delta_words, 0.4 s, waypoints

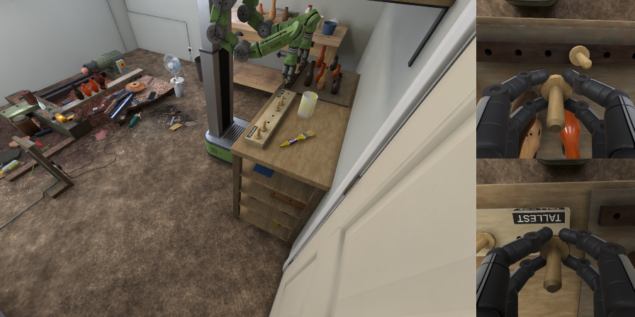R 315 584 1187, 1 100 1, 47 -1 88, 6, tips 20 -10 145, 18 11 145, -18 15 146, -18 -18 146. L 446 578 1410, 0 100 1, 47 -1 88, 14, tips 20 14 145, 18 -15 145, -18 -13 145, -18 14 145. Base. Camera 1514, 1 75 66, 100 -1 0

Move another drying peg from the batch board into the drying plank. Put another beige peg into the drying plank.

R left 43 up 5 near 90 tipaway 0 close 6t498509496i500486494m500481492r500520492 L left 42 down 2 near 85 tipaway 0 close 14t498479489i501531483m501527485r501471484 B500500500
